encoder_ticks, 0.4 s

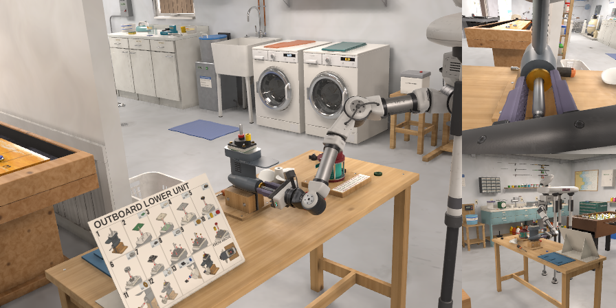R joints -56 92 -143 68 -144 96 121, 580 609 112, 98 19 0, 18 -95 27, 31. Torso joints 656. Base. Camera -826 1622 858, 80 -50 -33, -55 -83 -7
1410,3097,425,2821,410,3146,3423,31,656,0,0,2048

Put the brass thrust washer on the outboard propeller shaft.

1419,3090,428,2805,396,3130,3415,42,657,0,0,2048
